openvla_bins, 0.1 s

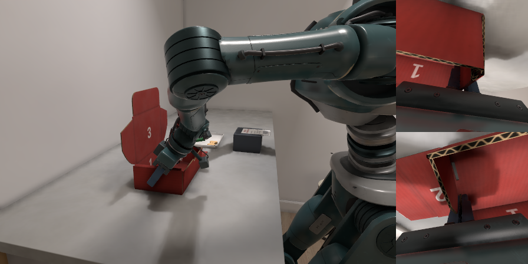R -77 100 939, -26 91 31, -24 25 -94, 3. L -126 136 739, -56 75 36, -25 26 -93, 9. Base. Camera 362, 0 -96 -27

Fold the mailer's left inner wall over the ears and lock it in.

128 128 128 128 128 128 12 128 132 129 128 128 128 18 128 128 128
